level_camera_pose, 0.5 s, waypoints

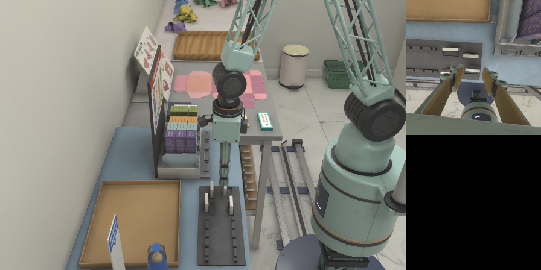R 73 831 995, 0 100 0, 9 0 100, 55. Camera 914, 0 56 83, 100 0 0
R518708499500600500509500600055

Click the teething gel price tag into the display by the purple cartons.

R519714499500600500508500600055
